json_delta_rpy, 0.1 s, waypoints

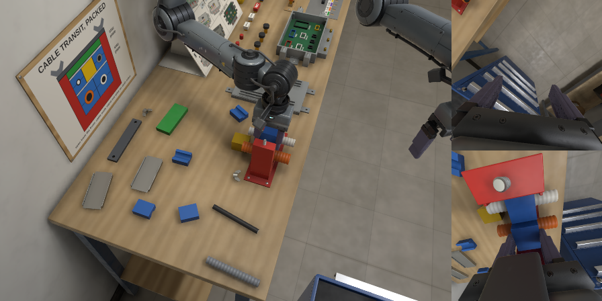R 389 -97 111, 11 -8 -99, 58 82 0, 50. L 610 197 276, 0 0 -100, 0 100 0, 94. Base. Camera 926 -366 894, -56 15 -81, 27 96 0

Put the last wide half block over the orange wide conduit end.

{"right": {"position": {"x": 1.9, "y": -0.6, "z": -14.0}, "rotation": {"roll": 0.1, "pitch": -0.2, "yaw": 0.0}, "grip": 0.42}, "left": {"position": {"x": 0.1, "y": 0.3, "z": 0.0}}}
